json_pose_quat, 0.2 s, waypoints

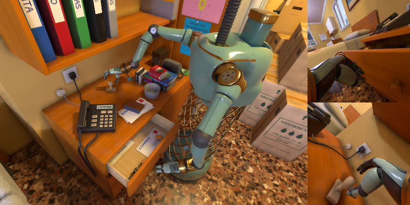R 548 -269 258, 34 -19 -92, 92 -14 36, 52, tips 13 7 104, 18 72 105, 4 72 105. L 315 260 87, 41 -41 -82, -90 -32 -29, 5, tips 13 -30 105, 18 -48 106, 4 -49 106. Camera 457 605 874, -17 -71 -68, -98 16 7
{"right": {"position": [0.548, -0.269, 0.258], "rotation": [0.185, 0.751, 0.630, 0.069], "gripper": 0.052, "thumb": [0.013, 0.007, 0.104], "index": [0.018, 0.072, 0.105], "middle": [0.004, 0.072, 0.105]}, "left": {"position": [0.315, 0.260, 0.087], "rotation": [0.041, 0.755, -0.581, 0.300], "gripper": 0.005, "thumb": [0.013, -0.030, 0.105], "index": [0.018, -0.048, 0.106], "middle": [0.004, -0.049, 0.106]}}

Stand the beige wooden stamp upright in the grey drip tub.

{"right": {"position": [0.555, -0.272, 0.239], "rotation": [0.188, 0.750, 0.630, 0.067], "gripper": 0.043, "thumb": [0.013, 0.013, 0.104], "index": [0.018, 0.067, 0.105], "middle": [0.004, 0.067, 0.105]}, "left": {"thumb": [0.013, -0.031, 0.105], "middle": [0.004, -0.048, 0.106]}}
